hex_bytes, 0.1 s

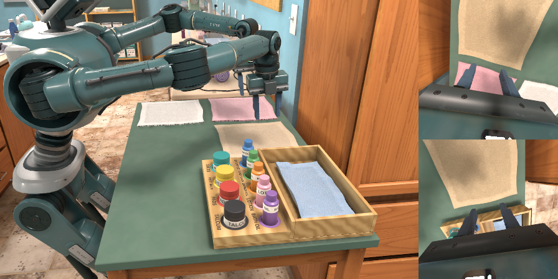R 164 384 926, 8 100 6, 99 -8 10, 51. L 138 383 1134, 9 99 -5, -99 8 -12, 52. Base. Camera 522, -1 45 89, 100 2 0

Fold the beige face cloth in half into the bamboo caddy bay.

7EE7E38D183C8038188947FD80C8C97C37FB81185F800800800
